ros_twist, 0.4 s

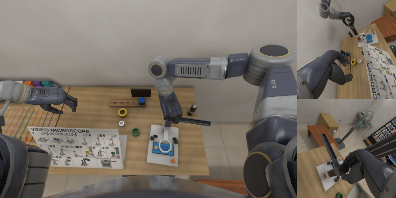R 334 -103 299, 1 0 -100, -90 -45 -1, 29, tips 15 25 124, 23 70 125, 6 68 125, -10 41 65, -22 39 58. L 323 332 371, 0 0 -100, -36 93 0, 34, tips 15 -22 124, 24 -71 126, 6 -71 125, -10 -40 66, -21 -39 60. Base. Head 0 60. Camera 100 1 854, 49 0 -87, 0 -100 0

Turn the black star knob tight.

right_twist: {linear: {x: 0.001, y: -0.001, z: -0.001}, angular: {x: 0.01, y: 0.00, z: -0.37}}
right_gripper: {position: 0.014}
right_thumb: {thumb_x: -0.002, thumb_y: -0.015, thumb_z: 0.006}
right_index: {index_x: 0.000, index_y: 0.005, index_z: 0.002}
right_middle: {middle_x: 0.000, middle_y: 0.005, middle_z: 0.003}
right_ring: {ring_x: 0.000, ring_y: 0.000, ring_z: -0.007}
right_little: {little_x: 0.001, little_y: 0.002, little_z: -0.007}
left_twist: {linear: {x: 0.000, y: 0.001, z: 0.000}, angular: {x: 0.00, y: 0.00, z: 0.00}}
left_gripper: {position: 0.034}
left_thumb: {thumb_x: 0.000, thumb_y: 0.000, thumb_z: 0.000}
left_index: {index_x: 0.000, index_y: 0.000, index_z: 0.000}
left_middle: {middle_x: 0.000, middle_y: 0.000, middle_z: 0.000}
left_ring: {ring_x: 0.000, ring_y: 0.000, ring_z: 0.000}
left_little: {little_x: 0.000, little_y: 0.000, little_z: 0.000}
cmd_vel: {linear: {x: 0.000, y: 0.000}, angular: {z: 0.000}}
head: {pan: 0.00, tilt: 0.00}
